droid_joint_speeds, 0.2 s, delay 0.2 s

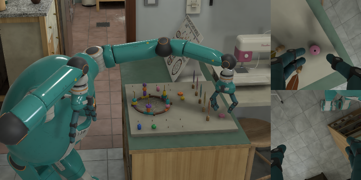R joints 124 98 -49 141 136 -102 -10, 262 -238 1055, 0 0 -100, 0 100 0, 126, tips 0 -75 146, 12 74 147, -12 74 147. L joints 120 55 -103 42 -64 83 -2, 675 340 895, 0 -1 -100, 98 -19 1, 44, tips 0 31 145, 12 -31 147, -12 -30 146. Torso joints 391. Base. Camera 854 -1262 1826, -31 82 -47, 94 35 -1

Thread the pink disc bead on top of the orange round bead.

[0.00, 0.00, 0.00, 0.00, 0.00, 0.00, 0.00, 0.00, 0.000, 0.000, 0.000, 0.000, 0.000, 0.000, 0.000, 0.000, 0.000, -0.07, -0.02, 0.01, 0.00, -0.01, -0.07, 0.00, 0.75, 0.000, -0.016, 0.000, 0.000, 0.015, 0.000, 0.000, 0.015, 0.000, 0.000, 0.000, 0.000, 0.00]
